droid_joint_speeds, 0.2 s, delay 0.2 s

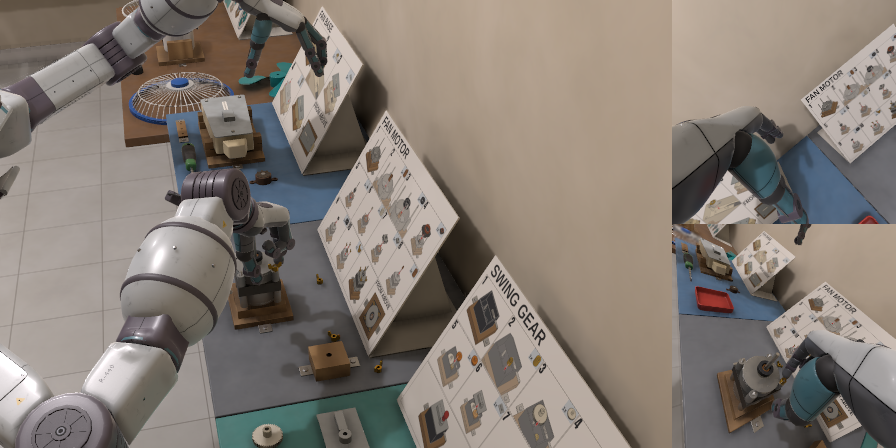R joints 114 46 -68 121 75 -68 23, 664 -20 122, 3 5 -100, 62 78 6, 24, tips 21 30 153, 23 93 156, 9 55 93. L joints 119 66 -47 108 75 -97 34, 707 399 322, 0 0 -100, -100 0 0, 119, tips 22 14 152, 30 -130 154, 6 -130 154. Torso joints 291. Camera 736 -1276 1004, 3 84 -54, 100 -5 -2

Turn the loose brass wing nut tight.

[0.01, -0.01, 0.00, 0.01, -0.01, -0.01, 0.02, 0.81, 0.000, 0.000, 0.000, 0.001, -0.019, -0.003, 0.000, 0.000, 0.000, 0.00, 0.02, 0.01, 0.01, 0.01, 0.01, 0.00, 0.00, 0.000, 0.000, 0.000, 0.000, 0.000, 0.000, 0.000, 0.000, 0.000, 0.000]
